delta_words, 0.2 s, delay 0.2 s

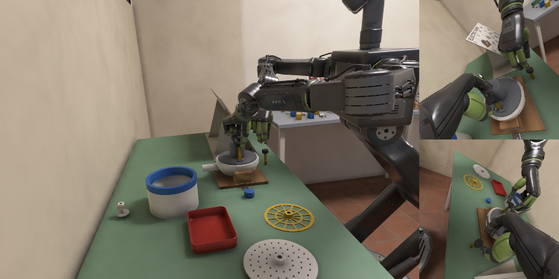R 190 346 1039, 0 100 0, -47 0 -88, 32, tips 15 23 124, 24 70 125, 6 71 125, -10 40 66, -22 39 60. L 81 313 911, -3 99 16, 35 16 -92, 18, tips 15 -31 124, 24 -62 125, 7 -65 125, -10 -41 57, -22 -41 51. Base. Camera 457, -2 31 95, 100 7 0

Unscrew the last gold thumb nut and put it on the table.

R right 0t500500500i500500500m500500500r500500500l501499499 L left 1 up 1 away 1 tipnear 6 ccw 28 tipright 4 close 16t501485496i499509497m499508498r499499499l500500500 B500500500
